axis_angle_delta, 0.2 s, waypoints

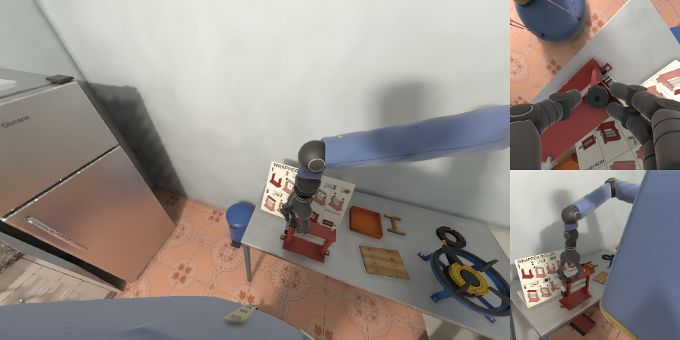R 528 13 214, 0 0 -100, 70 71 0, 35, tips 0 -29 177, 15 28 178, -15 27 178. Camera 134 27 878, 66 28 -70, 38 -92 0

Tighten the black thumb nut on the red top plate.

position: 0.1 0.0 0.0; rotation: 0.00 0.00 1.00 24.0; gripper: 3.6; thumb: 0.0 -0.1 0.0; index: 0.0 0.1 0.1; middle: 0.0 0.0 0.0
